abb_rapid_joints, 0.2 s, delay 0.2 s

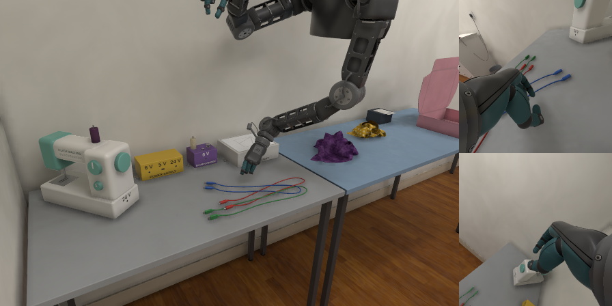R joints 66 0 -54 101 28 -91 41, 520 147 1457, 22 13 -97, 84 48 25, 10, tips 15 29 125, 15 65 125, 6 44 75, -10 41 66. L joints 1 -2 -49 60 -48 -67 140, 383 38 840, 33 -17 -93, -47 -88 0, 11, tips 17 -28 106, 18 -65 107, 6 -43 74, -10 -41 66. Torso joints 654. Base. Camera 680 1166 1443, -19 -90 -40, -98 20 1
T_ROB_R: MoveAbsJ [66.3,0.2,-53.5,100.7,28.3,-91.2,40.9], vmax, fine, tool0;
T_ROB_R: g_MoveTo 10.4;
T_ROB_R: Set_thumb [15.1,28.8,124.5];
T_ROB_R: Set_index [15.2,64.8,125.4];
T_ROB_R: Set_middle [6.1,43.7,74.8];
T_ROB_R: Set_ring [-10.1,40.5,66.0];
T_ROB_L: MoveAbsJ [0.9,-2.3,-49.3,60.2,-47.6,-67.4,139.9], vmax, fine, tool0;
T_ROB_L: g_MoveTo 11.2;
T_ROB_L: Set_thumb [17.1,-28.2,106.1];
T_ROB_L: Set_index [17.7,-65.2,107.3];
T_ROB_L: Set_middle [6.1,-43.5,74.4];
T_ROB_L: Set_ring [-9.7,-40.6,66.1];
Set_torso [654.1];
Set_base [0.0,0.0,0.0];

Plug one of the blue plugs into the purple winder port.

T_ROB_R: MoveAbsJ [66.3,0.2,-53.6,100.9,28.3,-91.4,41.0], vmax, fine, tool0;
T_ROB_R: g_MoveTo 10.3;
T_ROB_R: Set_thumb [15.2,28.7,124.5];
T_ROB_R: Set_index [15.0,65.1,125.5];
T_ROB_R: Set_ring [-10.1,40.6,66.0];
T_ROB_L: MoveAbsJ [0.8,-2.3,-49.4,60.3,-47.5,-67.4,139.9], vmax, fine, tool0;
T_ROB_L: g_MoveTo 11.3;
T_ROB_L: Set_thumb [17.2,-28.1,106.2];
T_ROB_L: Set_index [17.4,-65.7,106.9];
T_ROB_L: Set_middle [6.0,-43.6,74.8];
T_ROB_L: Set_ring [-9.7,-40.8,65.8];
Set_base [77.4,25.3,-4.6];
